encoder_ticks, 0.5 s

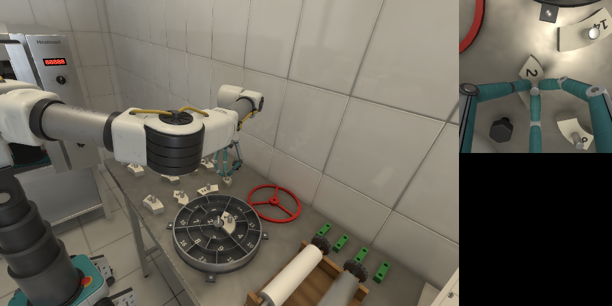R joints 81 63 -82 79 -95 88 91, 564 -410 43, 0 0 -100, -24 97 0, 11, tips 0 -13 199, 10 6 200, -10 5 200. Torso joints 368. Base. Camera 6 -819 543, 70 50 -51, 61 -79 7
2968,2767,1121,2945,968,3048,3086,11,0,-13,199,10,6,200,-10,5,200,368,0,0,2048

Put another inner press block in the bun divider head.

2991,2774,1131,2954,973,3079,3090,0,0,-2,195,-3,-2,194,4,-2,194,368,0,0,2048
